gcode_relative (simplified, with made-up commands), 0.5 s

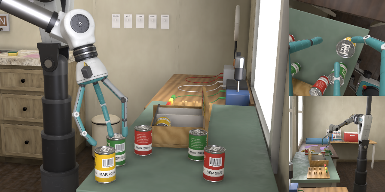R 373 -570 126, 31 -10 -95, -90 29 -32, 77, tips 0 -45 199, 39 22 200, -39 23 199. Base. Camera 616 -1497 441, -16 96 -21, 99 17 1

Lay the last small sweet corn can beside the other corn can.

G91 G1 X0.0 Y-1.0 Z-44.4 A0.0 B0.0 C0.0 S77.8
